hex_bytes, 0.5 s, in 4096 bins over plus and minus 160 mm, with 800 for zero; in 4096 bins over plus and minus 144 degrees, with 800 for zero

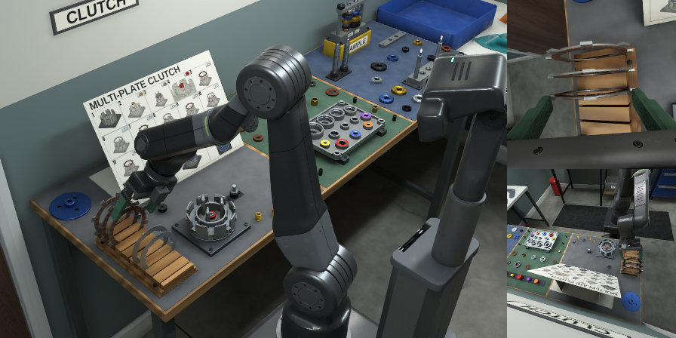R -259 974 1067, -49 87 -4, 63 38 68, 97. Base. Camera 1945, 1 62 79, 100 -2 0

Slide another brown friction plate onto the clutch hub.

8A47E94D28447E38B845D800800800
